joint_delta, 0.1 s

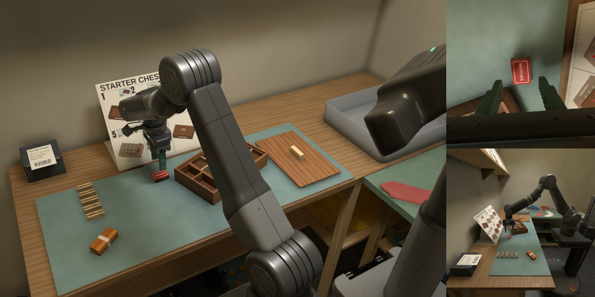R joints -10 53 67 0 61 99, 665 44 923, 0 0 -100, 100 3 0, 54. Torso joints 485. Base. Camera -312 363 1741, 69 -40 -60, -48 -88 2

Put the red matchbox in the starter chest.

R500506502500492501500 B500500500
